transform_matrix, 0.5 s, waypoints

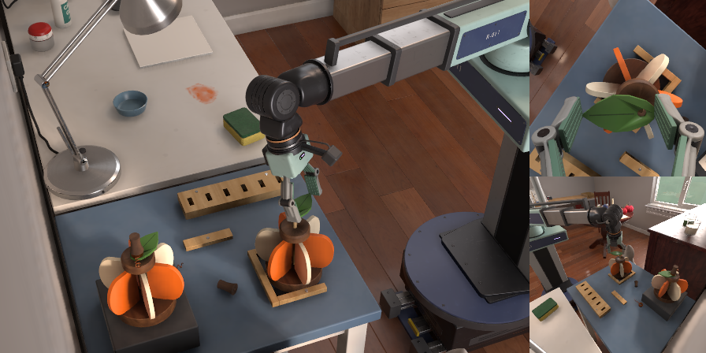R 694 295 168, -19 23 -95, 77 64 0, 71. Base. Camera 1128 1289 1217, -25 -70 -67, -94 34 -1
matrix: -0.614 0.766 -0.190 0.694 0.731 0.643 0.228 0.295 0.297 0.001 -0.955 0.168; gripper: 0.071
base: 0.000 0.000 0.000

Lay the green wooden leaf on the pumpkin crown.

matrix: -0.610 0.768 -0.195 0.694 0.731 0.641 0.235 0.295 0.305 0.001 -0.952 0.149; gripper: 0.061
